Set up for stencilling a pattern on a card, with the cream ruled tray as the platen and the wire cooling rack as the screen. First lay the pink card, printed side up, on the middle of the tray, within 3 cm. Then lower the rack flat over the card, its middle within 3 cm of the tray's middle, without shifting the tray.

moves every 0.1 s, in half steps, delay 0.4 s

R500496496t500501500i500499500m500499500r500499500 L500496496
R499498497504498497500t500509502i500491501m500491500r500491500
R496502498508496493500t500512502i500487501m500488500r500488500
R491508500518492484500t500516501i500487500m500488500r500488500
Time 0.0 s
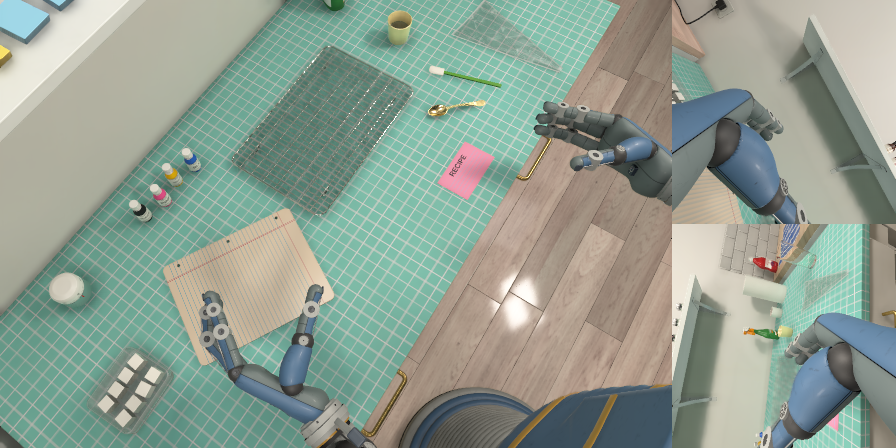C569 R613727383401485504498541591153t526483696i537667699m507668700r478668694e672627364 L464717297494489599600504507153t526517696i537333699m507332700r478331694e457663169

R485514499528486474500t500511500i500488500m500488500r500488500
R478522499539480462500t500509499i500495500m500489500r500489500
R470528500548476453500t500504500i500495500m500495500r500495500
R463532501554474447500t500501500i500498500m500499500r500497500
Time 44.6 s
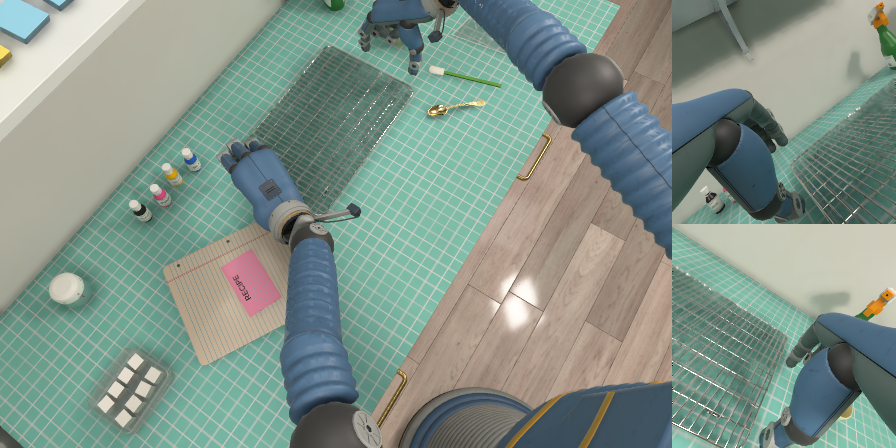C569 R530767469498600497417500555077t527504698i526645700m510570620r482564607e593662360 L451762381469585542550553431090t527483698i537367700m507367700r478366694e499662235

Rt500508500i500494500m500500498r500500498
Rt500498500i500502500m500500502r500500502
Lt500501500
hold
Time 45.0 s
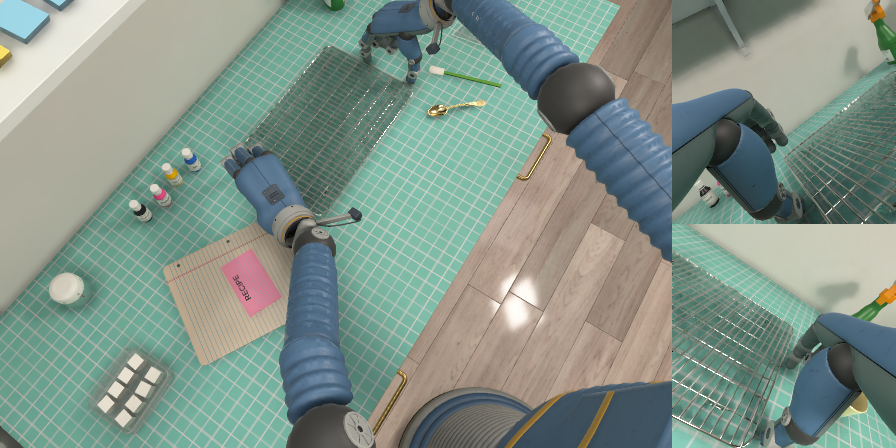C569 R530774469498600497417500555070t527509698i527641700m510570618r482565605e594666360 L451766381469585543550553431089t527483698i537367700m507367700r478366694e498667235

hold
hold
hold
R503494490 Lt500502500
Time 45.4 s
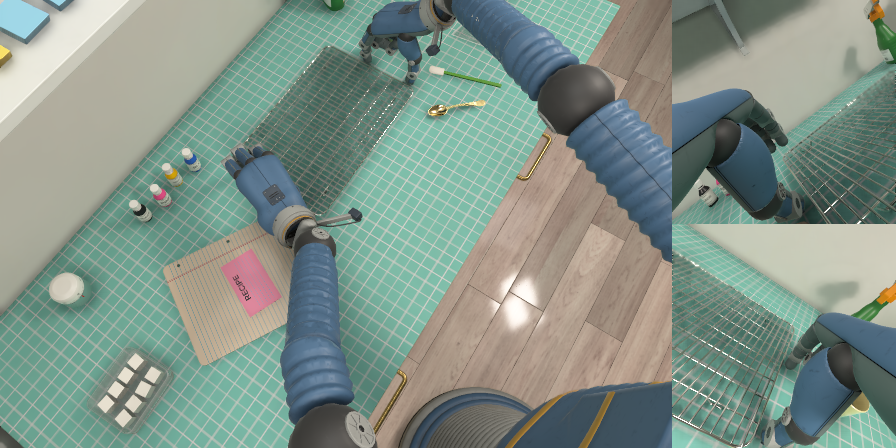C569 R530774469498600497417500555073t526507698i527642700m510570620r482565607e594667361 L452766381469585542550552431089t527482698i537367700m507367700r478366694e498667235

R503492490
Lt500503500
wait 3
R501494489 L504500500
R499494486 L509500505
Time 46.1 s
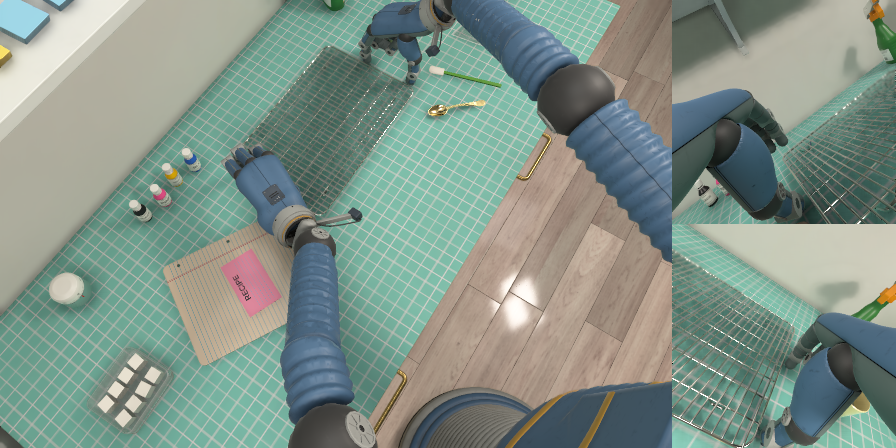C569 R529774469498600497417500555073t526507698i527642700m510570620r482565607e593666360 L452766381469585542550552431089t526482698i537367700m507367700r478366694e498667235

R495494479 L513500509t500503500
R494494478 L514500512
R494494478i500501500 L512500511
R493494480m500500499r500500498 L513500509t503502500e516548513
R493492483m500500498 Lt505501500e510548507
R493490483r500500498 L510498503t508500501
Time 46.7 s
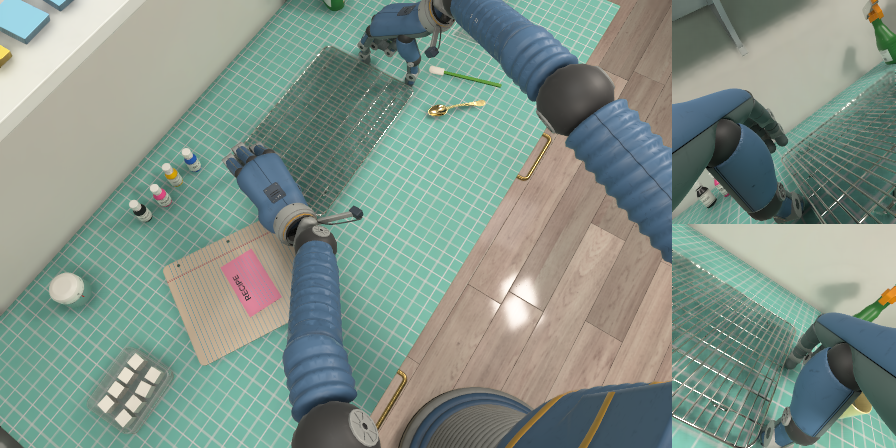C569 R528774467498600497417500555073t526507698i526642700m510570620r482565607e592664359 L453766383469585542550552431090t525483698i537367700m507367700r478366694e500667237

R494482485m500500498 L509492500t510499501e505538507
R494476485 L509484500t511498501
R494464485 L509474500t513496501
R496456486 L507462499t514494501
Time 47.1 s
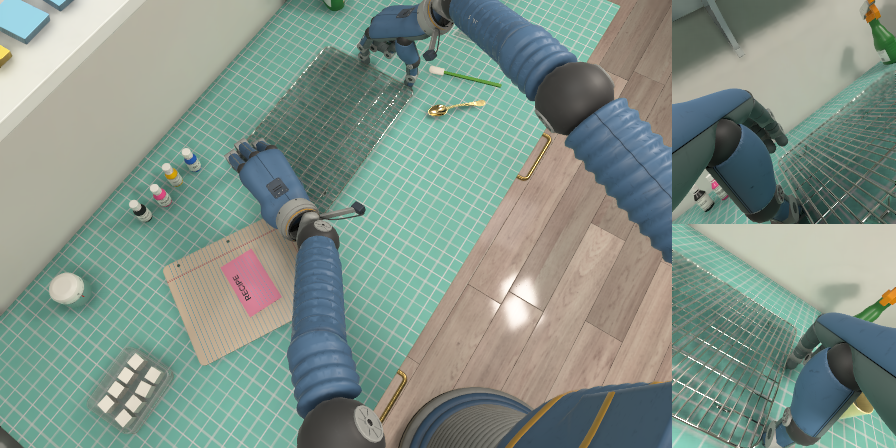C569 R528774466498600498417500556073t524507698i525643700m510570618r482565605e591663358 L453766385469585542550552430093t520486697i537367700m507367700r478366694e500669237

R496450486 L509454500t515492501
R494450485 L510452499t515490501
R494456485 L510458499t515489501
R492464485 L509466500t515488500
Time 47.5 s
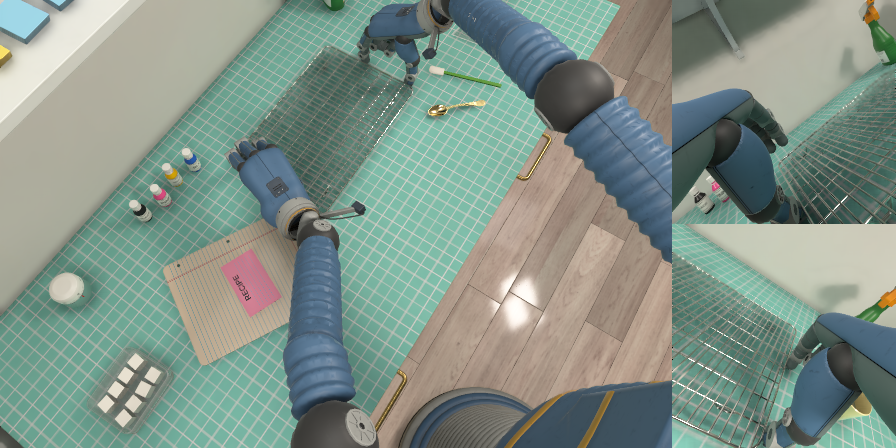C569 R528771466498600498417500556073t523507698i524643700m510570617r482565604e590659358 L453763385468585542549553430096t521489697i537367700m507367700r478366694e499667236

R492474486 L510476503t515488500
Lt515489500
Lt515490500
Lt516489500
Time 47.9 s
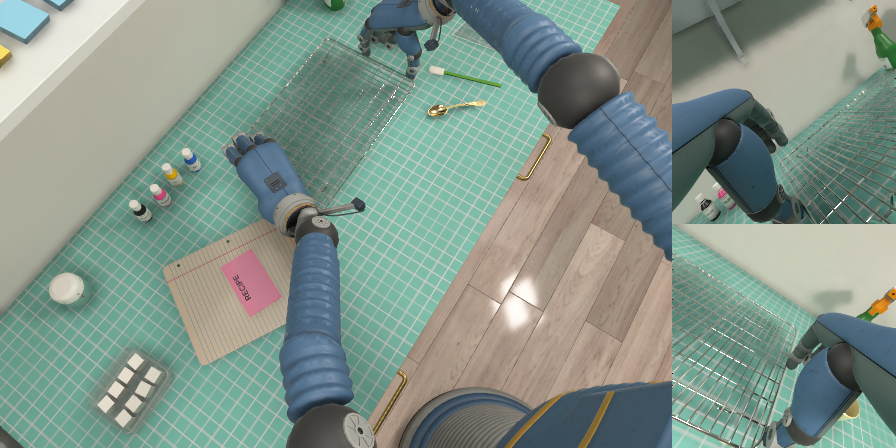C569 R529764466499600498417500556073t523507698i524643700m510570617r482565604e590655357 L453757384468585542548553430094t524487698i537367700m507367700r478366694e498662235

hold
L510492499t516489500
R488490473 L506492494504498497500
R484488459500500504500 L499490486505500496500
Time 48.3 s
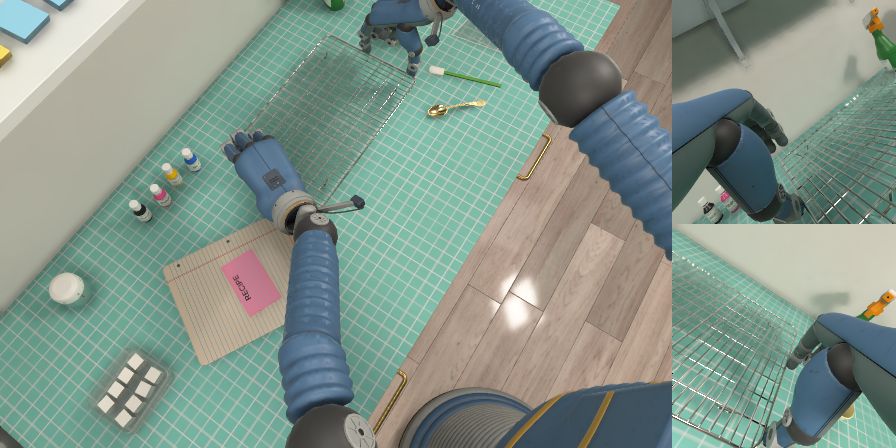C569 R529763467499600498418500557073t523508698i524643700m510570617r482565604e590655357 L453756384468585542548553430091t525484698i537367700m507367700r478366694e498661235

R478486436500502504500e479474480 L485488469505502496500t515490500
R473482412501504503500e469450465 L472484451505504496500
R467478389499506502500e461436449 L461482433503506495500t516490500
R465476372499508502500e458430439 L453482422503508495500
R464478362497510501500e459432432 L449482418503510495500
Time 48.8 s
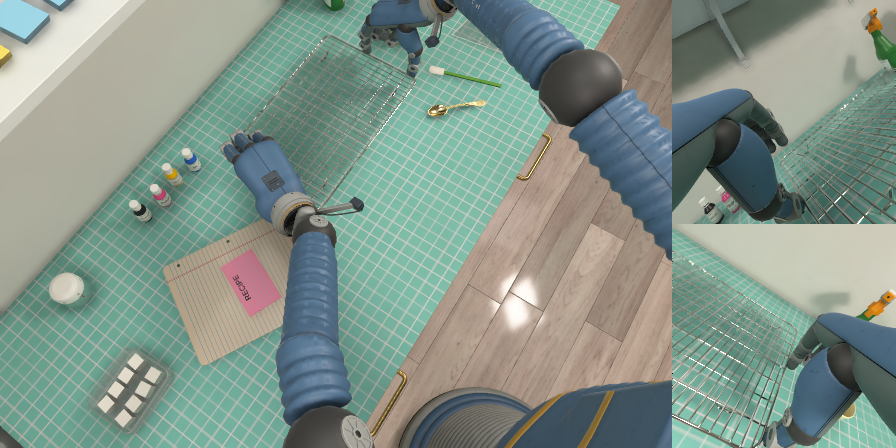C569 R528763464498600498418500558073t522508698i523643700m510570617r482565604e588649354 L452756383469585543547553429090t526484698i537367700m507367700r478366694e495660232

R465480360497510501500e464436433 L449482418503512495500
R464482357496510500500e465442431 L447484417501512494500
R461484354496510500500 L447488414501512494500
R462488345496510500500 L444492410501512494500
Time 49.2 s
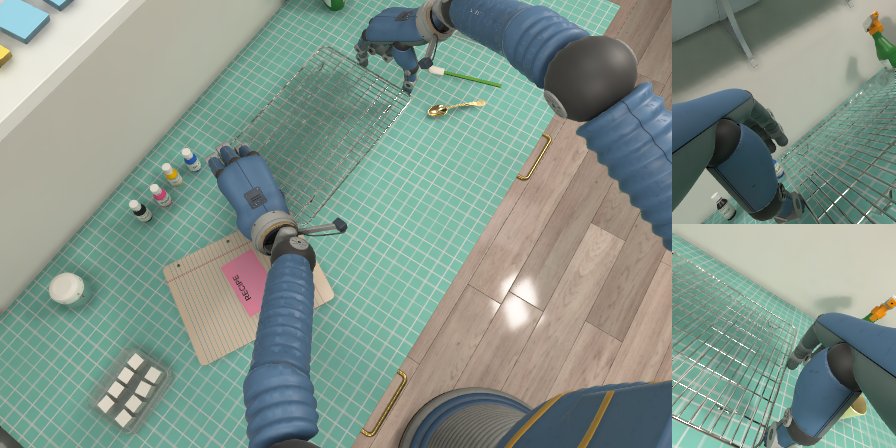C569 R524761445497600499423498564073t521508698i523643700m510570617r482565604e583631343 L442753369471584545541554426089t526483698i537367700m507367700r478366694e483656219

R461492338496512500500 L441494407504512493500
R459494337496512503500 L441494407504512493500
R456496337496512503500 L441494407504512493500t514491500
R456498335497510501500 L443494408503514495500
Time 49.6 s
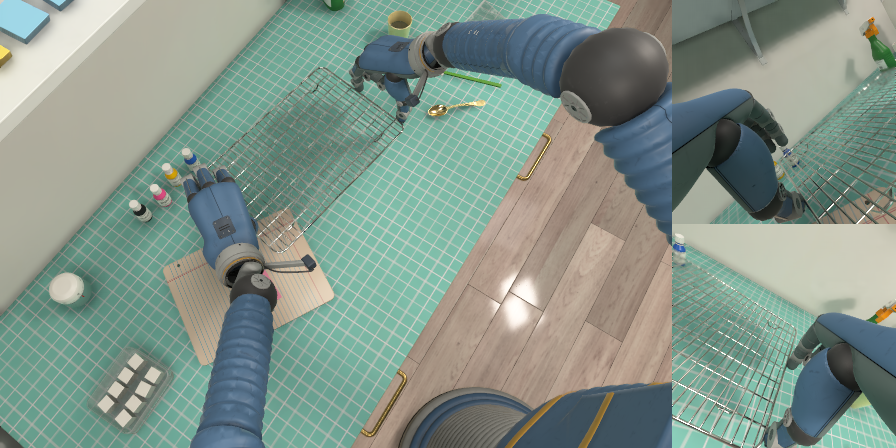C569 R519759422498600499429499571073t521507698i523643700m510570617r482565604e581616331 L431752354475585547534553422089t527483698i537367700m507367700r478366694e470656201

R458506327496512498500 L442494405503514495500
R458506329496512498500e459494382 L446494407503512495500t513492500
R458506334496512500500e475492395 L448496411504512493500
R464506365496510500500e490492431 L460496431504508493500
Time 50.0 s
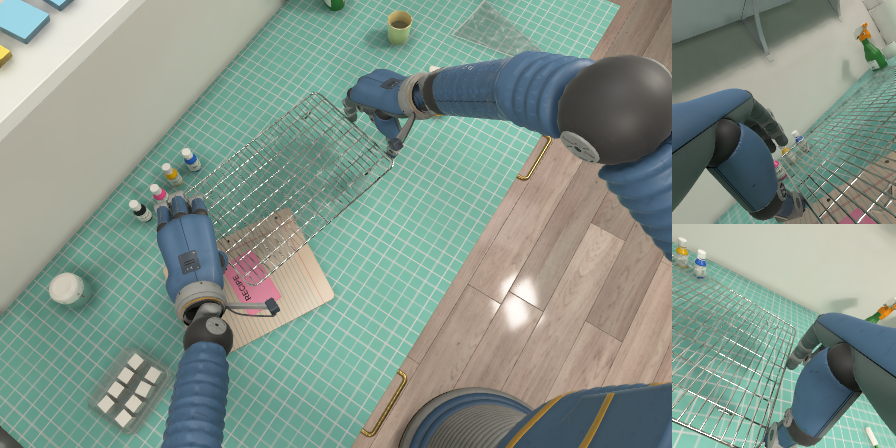C569 R513757397496600500436497577073t520507698i524643700m510570617r482565604e568611306 L418752337481585549527553419089t528482698i537367700m507367700r478366694e460663180

R471506398496506500500e496494461 L475498450503506495500
R477506426496502500500e502494488 L487498470505502496500t512492500
R476504439496502500500e506492501 L494500478502502496500
R477502442496502503500e509490509 L495500477503502495500
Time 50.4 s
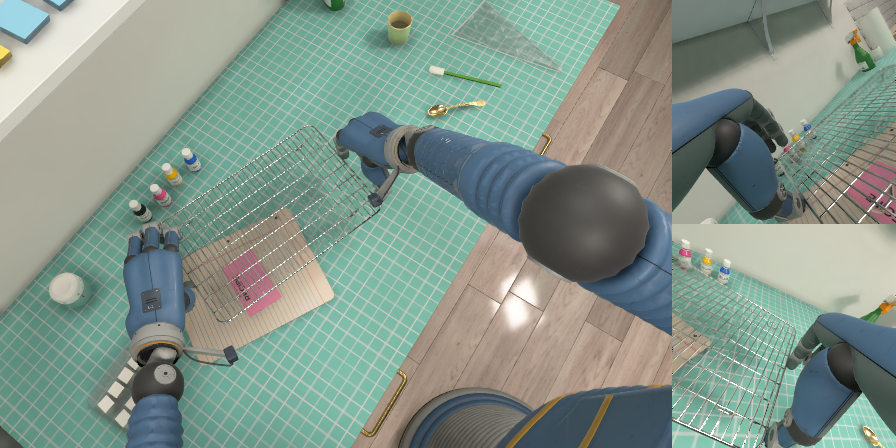C569 R508758374497600501443498582073t520507698i524643700m510570617r482565604e560610280 L408752322485585550519552417089t527483698i537367700m507367700r478366694e456676162

R478500445e508490514 L496498477
R481498451498500504500e505494516 L499498481503500495500
R480498457e502498517 L501498485502500496500t511493500
R483500461498500504500e502500517 L503498490502500496500
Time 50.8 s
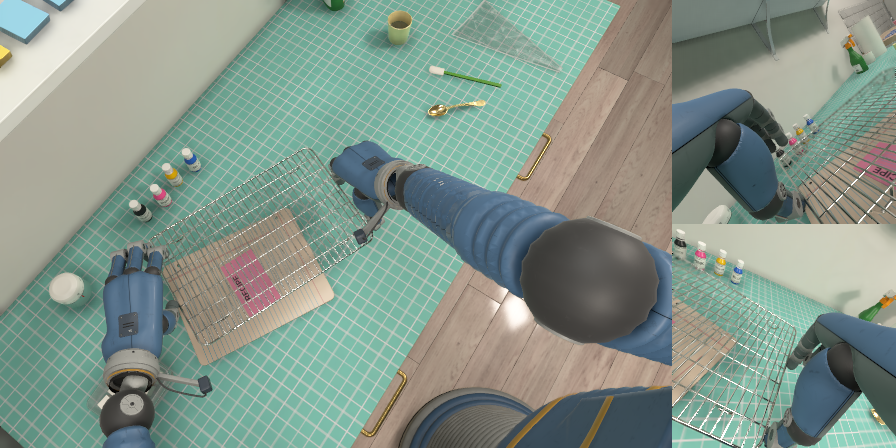C569 R505760361498600500448499585073t521507698i524643700m510570617r482565604e560609273 L402753314488585551515552416089t527483698i537367700m507367700r478366694e455683156

R482500463499500502500e500502516 L505498491502500496500t511493499
R484500462499500502500e500502513 L505500491
R483498461499500502500e499504511 L504498489503500495500
R483502456498500504500e495506509 L501502485503502495500t511492500
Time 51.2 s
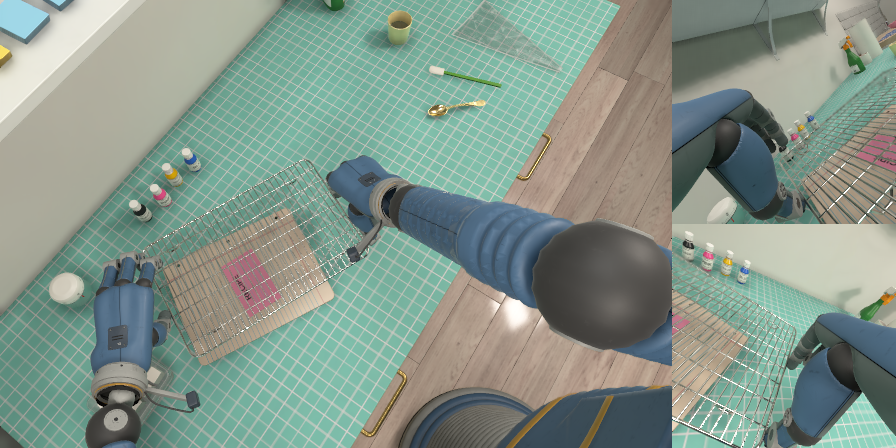C569 R503760354497600500449499586073t521507698i524643700m510570617r482565604e561606273 L400754310489585552514553416089t527483698i537367700m507367700r478366694e455686153

R481506455499502502500e493510508 L501508485
R482510454499502502500e491512509 L500510484500502496500
R483516456e489518512 L500514487
R484526462499500502500e486524522 L505522491500500496500e505526521
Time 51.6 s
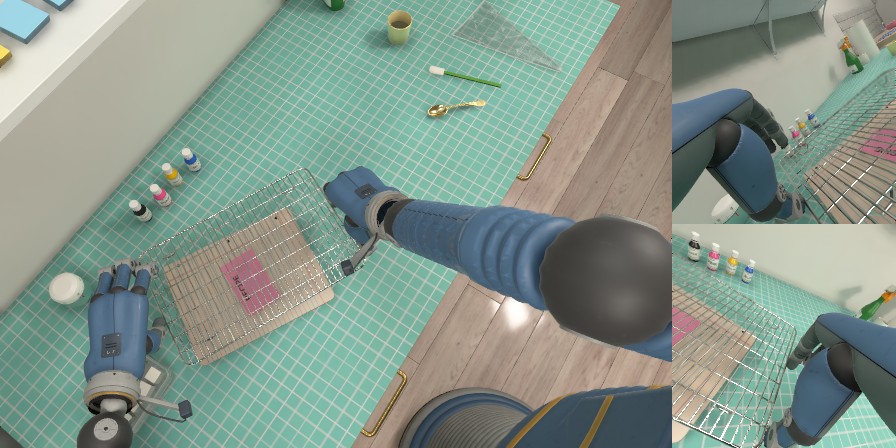C569 R501761349498600500451499587073t521507698i524643700m510570617r482565604e562605273 L398755307490585552512553416090t527484697i537367700m507367700r478366694e456690151

R488532475e483528539 L511528497e505532523
R490534485e487528557 L514530503t512491501e508534527
R493528492e491526566 L517528507e508532527
R494522494e495524559 L518520510e506528526
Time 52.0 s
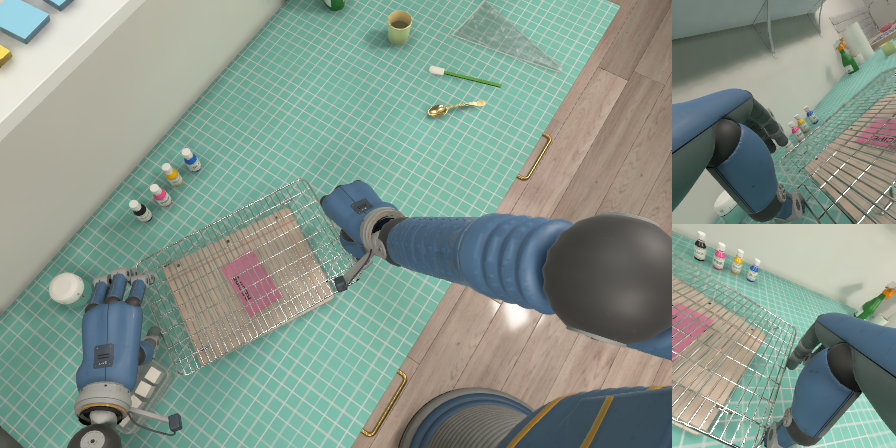C569 R499765341498600500453499588073t521507698i524643700m510570617r482565604e562605274 L394758302492585552510553415091t526484697i537367700m507367700r478366694e456693151

R494512494e497520548 L518512510t512490500e506522526
R494506494e497518539 L519504511e504518525
Re495516529 L518502510e504514525
R491498495 Lt512493500e505514523
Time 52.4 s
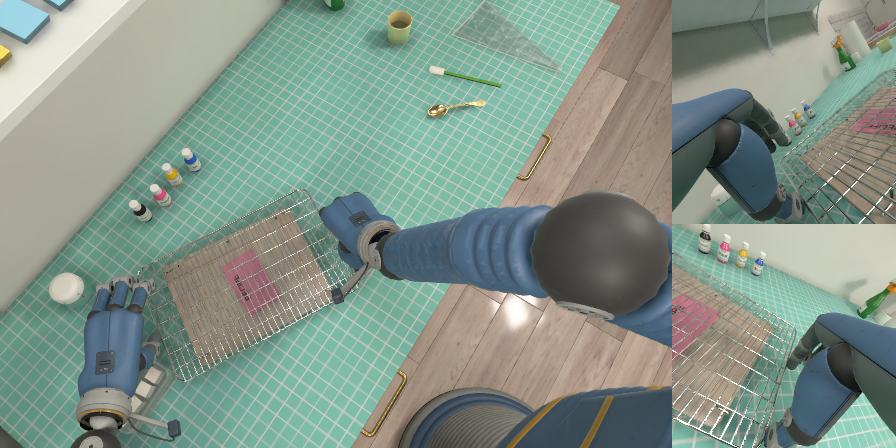C569 R499771340498600500453499588073t522507698i524643700m510570617r482565604e562608284 L394764301492585552509552415090t526484698i537367700m507367700r478366694e457697151

L519500511t512494500
Lt512496500
hold
Lt512497500
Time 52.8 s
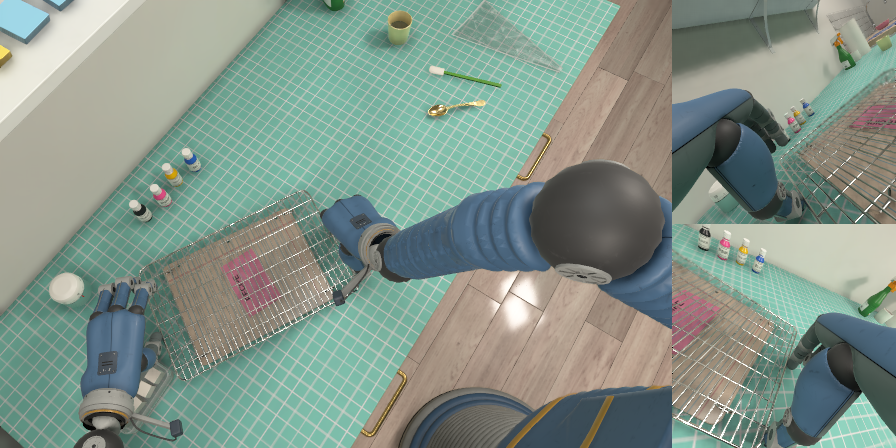C569 R499772340498600500454499589073t522507698i523643700m510570617r482565604e563608289 L394765301492585552510552415087t527480698i537367700m507367700r478366694e457698152

R494498494 L518498510t512497500
R496498495499498502500e496512516 L515498506t512498500
R498498495e499512527 L511500504
R500496496e502510533 L511500501
R502496496e503510531 L507498499t511499501
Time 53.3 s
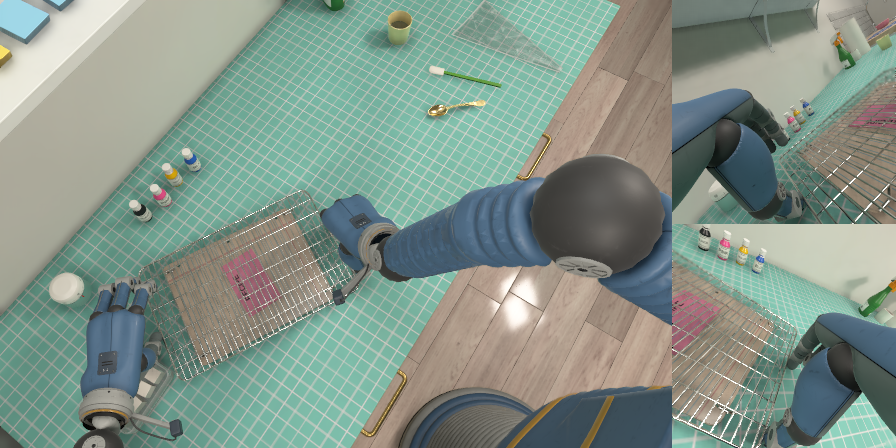C569 R499773340497600500453499588073t522507698i523643700m510570617r482565604e563608289 L394765301492585551510552415087t527481698i537367700m507367700r478366694e457698152

R504498497e504512534 L505498498
R504498497e504512534 L502498496t508500501
R507498499e507512538 L500498496t506501500
R508492502e506508531 L500494496
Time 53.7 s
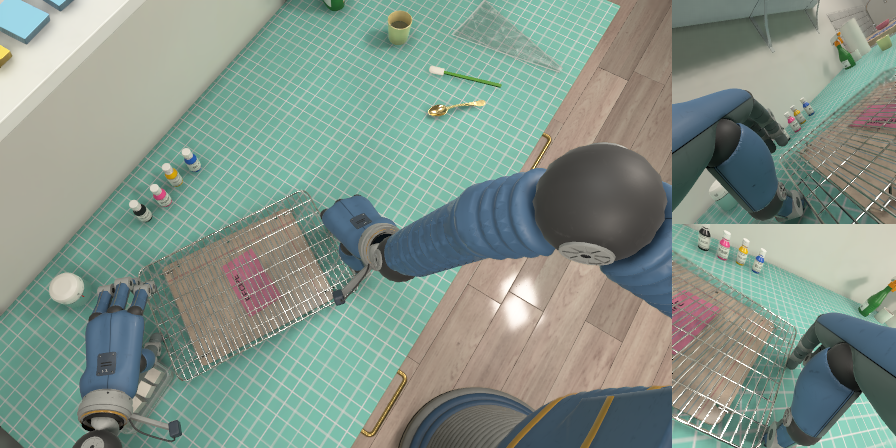C569 R499772340497600500454499589073t522507698i524643700m510570617r482565604e565608294 L393766301492585552510552415087t529480698i537367700m507367700r478366694e457698152

R508486502r500500499e505502516 L501488498t502502500
R508474502e505492498 L501474498t500503500
R510458503 L500458496t498503500
R520442502 L501440489t497502500
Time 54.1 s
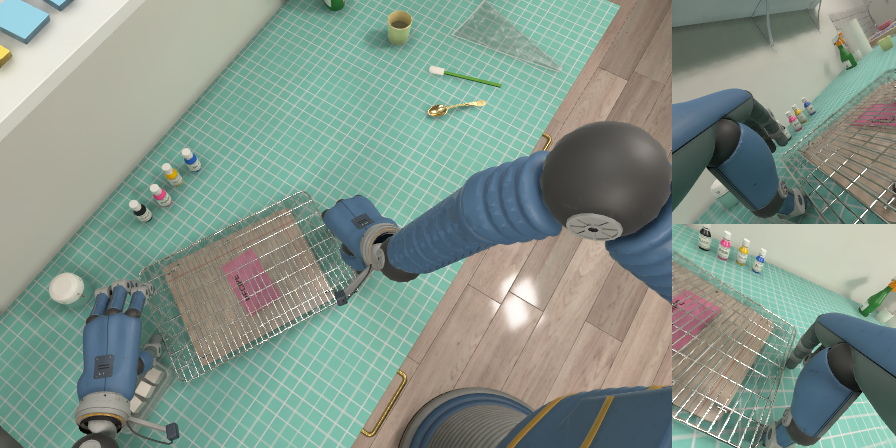C569 R500772340497600499453499588074t525507698i526643700m510570617r482565604e568608300 L392766300493585552511552416087t533480698i537367700m507367700r478366694e457698151

R531430497 L508428481t495501500
R550426488 L521424470t495500500
R564426483i500501500m500500503r500500503 L534420459
R579428477m500500501r500500502 L545420447t498500500
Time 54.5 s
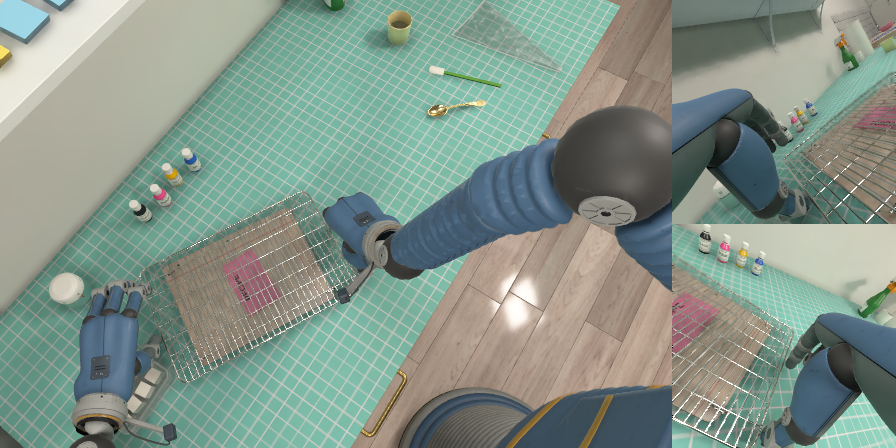C569 R501768340497600499453499588074t526507698i526643700m510570617r482565604e571603299 L391762299493585552512553416089t533483698i537367700m507367700r478366694e457695149

R588428473r499500500 L552420442
R588432473m500500498r500500498 L552426442
R581440473 L550434445
R566452479 L542446457
